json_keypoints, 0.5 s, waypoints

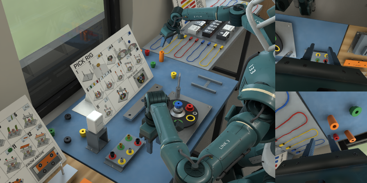R 675 -380 888, 33 -10 -94, 27 96 -1, 43. L 333 328 930, 0 0 -100, 11 99 0, 44. Base. Camera -27 979 1780, 43 -65 -63, -84 -54 -1
{"right": {"points": [635.4, -367.8, 1001.0, 666.4, -410.0, 888.6, 683.3, -349.5, 888.1]}, "left": {"points": [332.7, 327.7, 1050.2, 336.6, 359.4, 930.2, 329.8, 295.6, 930.2]}, "base": [0.0, 0.0, 0.000]}

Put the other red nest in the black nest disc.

{"right": {"points": [635.1, -367.4, 1001.4, 666.2, -409.6, 889.0, 683.1, -349.1, 888.5]}, "left": {"points": [332.4, 327.9, 1050.0, 336.3, 359.6, 929.9, 329.5, 295.8, 930.0]}, "base": [32.6, 15.0, -0.007]}
